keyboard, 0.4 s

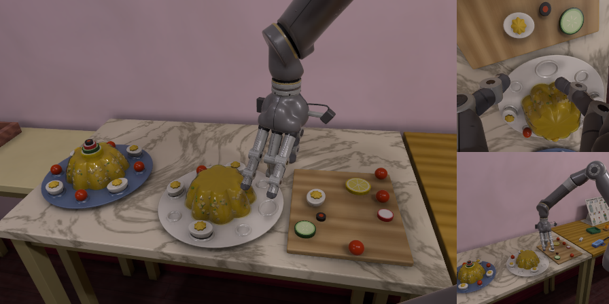R 93 471 684, -2 100 -3, -52 -4 -85, 66, tips 0 -46 176, 30 125 157, 0 44 179, -30 123 159. Base. Camera 592, -4 53 85, 100 7 0

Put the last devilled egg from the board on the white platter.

> d68 f34 s14 e5
